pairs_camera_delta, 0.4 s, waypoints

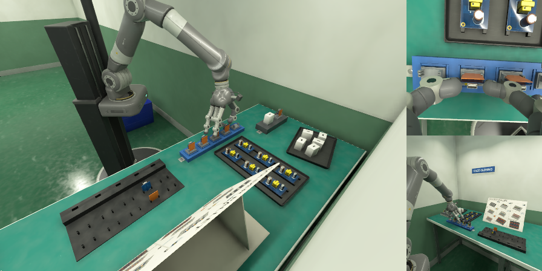R 108 -53 879, 15 89 43, -76 38 -52, 27, tips 0 -29 159, 30 101 174, 0 22 161, -30 101 174. Base. Camera 564, 0 -80 -61

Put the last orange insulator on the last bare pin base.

position x=+0 y=-10 z=-8 grip=+15 thumb thumb_x=+0 thumb_y=-8 thumb_z=-1 index index_x=+0 index_y=+20 index_z=-12 middle middle_x=+0 middle_y=+12 middle_z=-1 ring ring_x=+0 ring_y=+19 ring_z=-12
